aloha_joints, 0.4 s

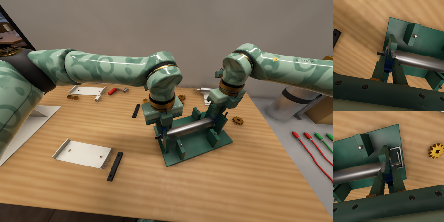R joints 111 39 -96 104 -118 107 6, 509 -173 105, -1 0 -100, 40 -92 0, 19. L joints 110 21 -91 113 -118 108 -98, 417 37 113, 0 1 -100, 41 -91 -1, 19. Torso joints 231. Base. Head 5 47. Camera 194 6 444, 68 6 -73, 8 -100 0
[1.920, 0.360, -1.592, 1.977, -2.058, 1.888, -1.711, 0.17, 1.932, 0.689, -1.668, 1.812, -2.062, 1.871, 0.108, 0.17, 0.231, 0.000, 0.000, 0.000, 0.081, 0.815]

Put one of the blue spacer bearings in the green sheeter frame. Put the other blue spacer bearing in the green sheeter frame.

[1.895, 0.359, -1.610, 1.978, -2.080, 1.864, -1.698, 0.12, 1.916, 0.689, -1.669, 1.812, -2.067, 1.857, 0.115, 0.11, 0.231, 0.000, 0.000, 0.000, 0.081, 0.815]
